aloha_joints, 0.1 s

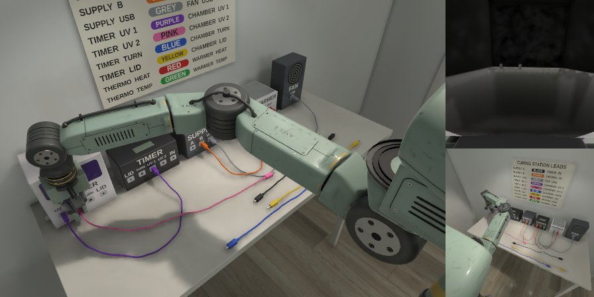R joints -3 99 -96 68 90 -83 70, 784 380 55, 21 0 -98, 1 -100 0, 11. Torso joints 592. Base. Camera 156 394 647, 61 -48 -63, -63 -77 -3
[-0.046, 1.731, -1.682, 1.195, 1.566, -1.455, 1.229, 0.09, 0.592, 0.000, 0.000, 0.000]

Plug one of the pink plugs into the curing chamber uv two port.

[-0.039, 1.732, -1.680, 1.212, 1.562, -1.454, 1.239, 0.00, 0.592, 0.000, 0.000, 0.000]
